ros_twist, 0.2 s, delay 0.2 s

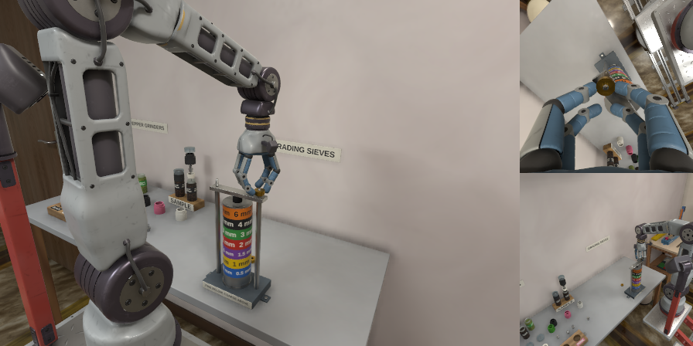R 616 -64 324, 0 0 -100, -83 55 0, 22, tips 18 -19 146, 18 18 146, -18 13 145, -18 -15 144. Base. Camera 6 -414 599, 83 46 -32, 49 -87 3

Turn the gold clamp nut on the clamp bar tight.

twist: {linear: {x: 0.011, y: -0.039, z: 0.004}, angular: {x: 0.00, y: -0.01, z: -2.14}}
gripper: {position: 0.006}
thumb: {thumb_x: -0.001, thumb_y: 0.005, thumb_z: 0.002}
index: {index_x: 0.000, index_y: -0.007, index_z: 0.001}
middle: {middle_x: 0.000, middle_y: -0.007, middle_z: 0.003}
ring: {ring_x: 0.000, ring_y: 0.002, ring_z: 0.005}
cmd_vel: {linear: {x: 0.000, y: 0.000}, angular: {z: 0.00}}
